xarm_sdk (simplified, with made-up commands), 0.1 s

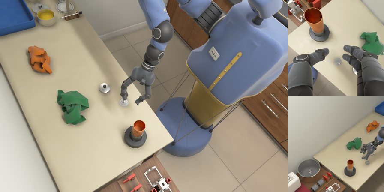R 630 -95 174, 43 17 -89, 61 -78 14, 42, tips 0 -33 176, 15 32 178, -15 32 178. Base. Camera 1045 311 1113, -42 -34 -84, -81 57 17
arm.set_servo_cartesian([630.5, -95.3, 173.5, 170.7, -26.1, 42.0])
arm.set_gripper_position(235)
arm.move_thumb(0.0, -32.6, 176.5)
arm.move_index(15.2, 31.8, 177.8)
arm.move_middle(-15.2, 32.1, 177.8)
base.move(0.0, 0.0, 0.0)

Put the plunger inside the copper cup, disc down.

arm.set_servo_cartesian([620.0, -131.9, 146.2, 167.9, -23.2, 45.7])
arm.set_gripper_position(192)
arm.move_thumb(0.0, -27.6, 175.4)
arm.move_index(15.2, 27.8, 176.8)
arm.move_middle(-15.2, 28.1, 176.8)
base.move(-0.2, 0.0, 0.0)
